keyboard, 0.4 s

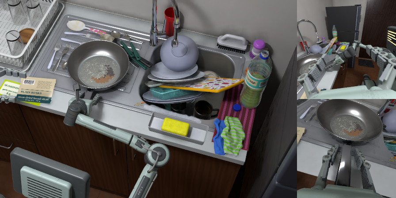R -230 1511 1043, 14 62 78, 98 0 -18, 50. L -434 1261 909, 99 8 -10, -8 -22 -97, 116. Camera 1549, 1 83 56, 100 -1 0

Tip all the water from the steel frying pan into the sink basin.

R> d1 f1 w1 x40
